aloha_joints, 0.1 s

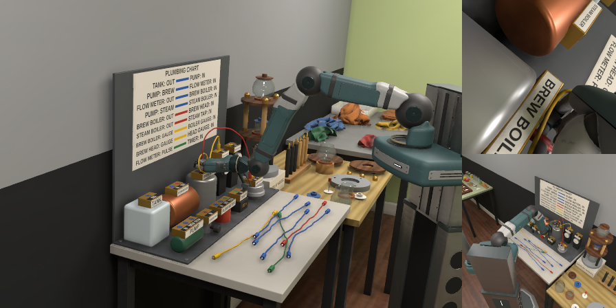R joints 33 74 87 -68 -86, 647 -422 173, 34 -94 -8, 94 34 3, 0, tips 16 38 104, 18 58 109, 6 45 62. Torso joints 779. Base. Camera 1061 1523 777, -25 -93 -27, -97 25 6
[0.578, 1.285, 1.513, -1.184, -1.500, 0.00, 0.016, 0.038, 0.104, 0.018, 0.058, 0.109, 0.006, 0.045, 0.062, 0.779, 0.000, 0.000, 0.000]

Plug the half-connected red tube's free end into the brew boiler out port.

[0.582, 1.318, 1.494, -1.190, -1.509, 0.00, 0.021, 0.062, 0.086, 0.025, 0.030, 0.087, 0.006, 0.045, 0.063, 0.778, 0.000, 0.000, 0.000]
